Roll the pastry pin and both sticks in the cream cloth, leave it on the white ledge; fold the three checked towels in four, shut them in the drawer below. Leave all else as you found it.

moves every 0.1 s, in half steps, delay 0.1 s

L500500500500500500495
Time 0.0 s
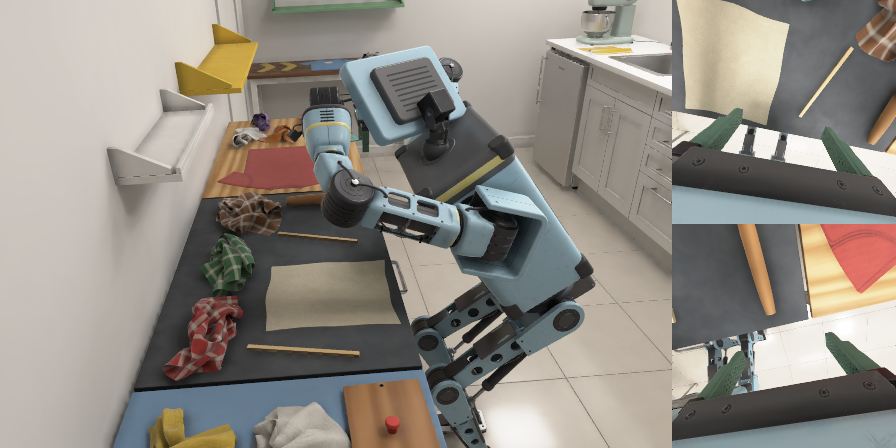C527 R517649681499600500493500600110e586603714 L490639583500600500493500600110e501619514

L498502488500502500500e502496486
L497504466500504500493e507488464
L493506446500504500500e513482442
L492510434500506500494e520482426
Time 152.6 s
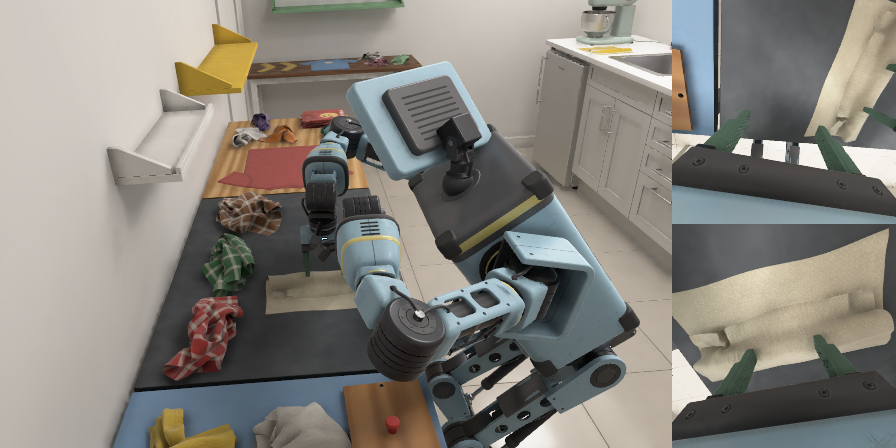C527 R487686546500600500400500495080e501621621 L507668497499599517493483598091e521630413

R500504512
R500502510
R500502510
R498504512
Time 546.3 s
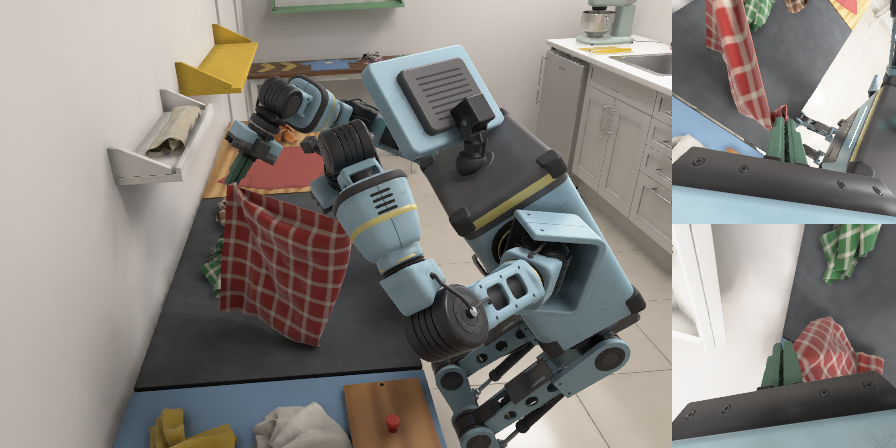C527 R440613527445579474567561543002e509602598 L501613490496582557585473544002e537624417

B488474500
B490479500
B494486500
B497494500
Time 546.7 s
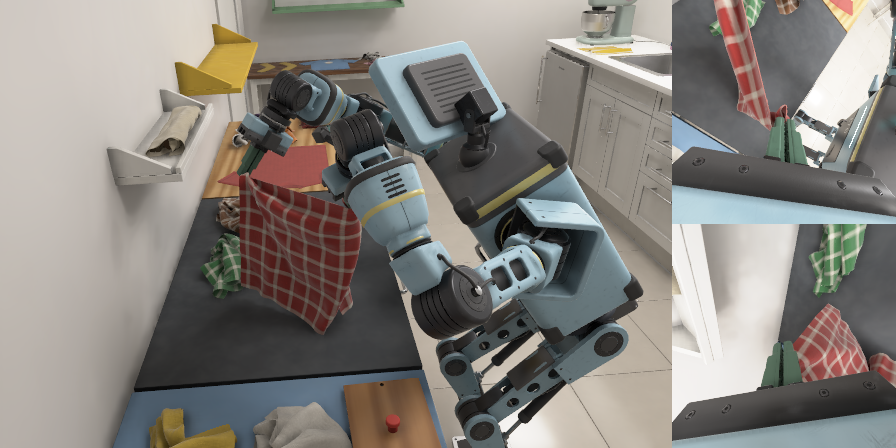C527 R444612538445579474567561543002e513602608 L505613501496582557586473544002e541624427

hold
hold
L502500498500500500500
hold
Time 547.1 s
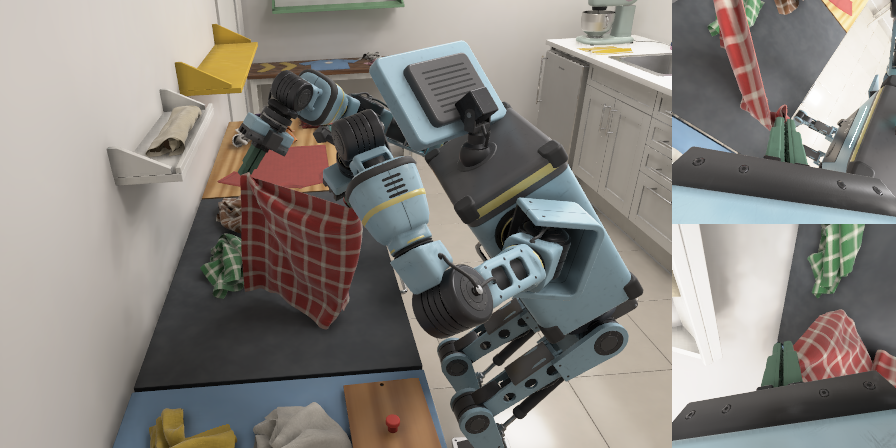C527 R443613537445579474567561543002e513602608 L505613500496582557586473544002e541624427

hold
hold
R500500500500500500500 L500500500500500500500
R500500500 L500500500
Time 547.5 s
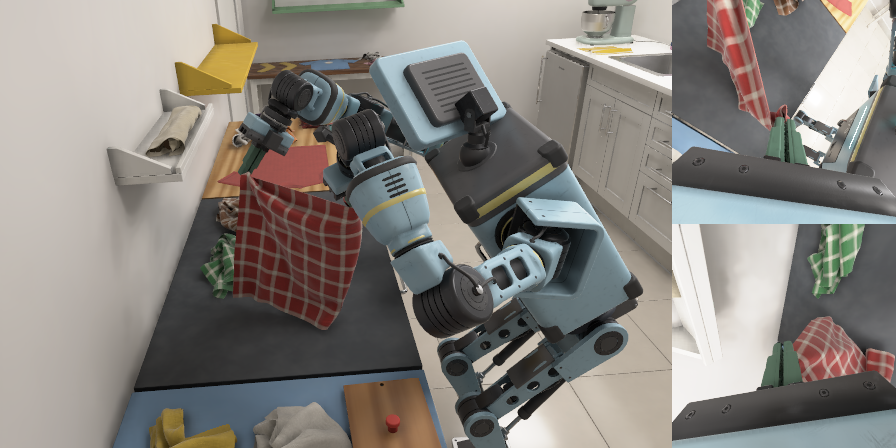C527 R444613537445579474567561543002e513602609 L504613500496582558586473544002e541624427

hold
hold
hold
hold
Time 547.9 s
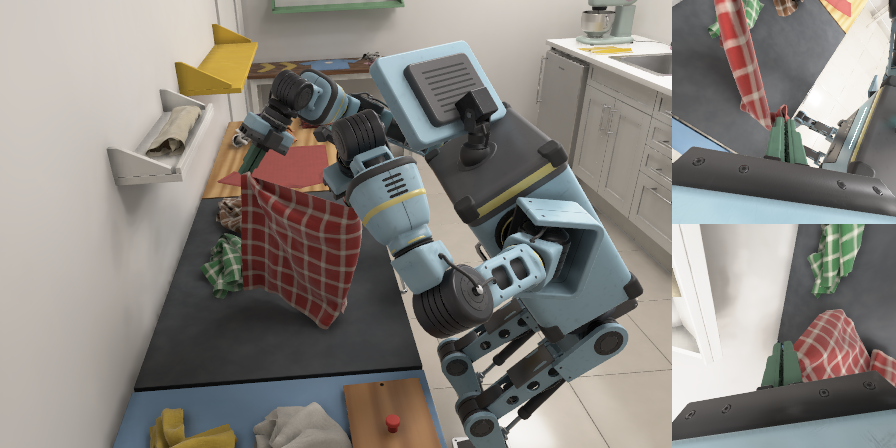C527 R444612537445579474567561543002e513602609 L504613500496582558586473544002e541624427

hold
hold
R520502512498500498500 L508500504498498502500
R543502527496500496500 L516500508496496504500
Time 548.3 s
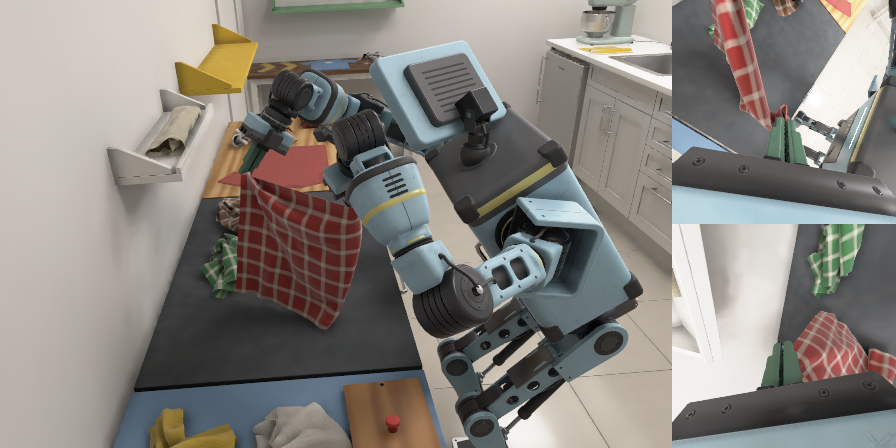C527 R445613538445579473567561543002e513602611 L505613500495582557586474545002e541624427

R557500537496498494500 L522500513496494506500
R563500538496498492500 L522500513498494506500
R569502538494498492500e508500570 L522500511498496504500
R573502542494498492500 L522498513496496504500
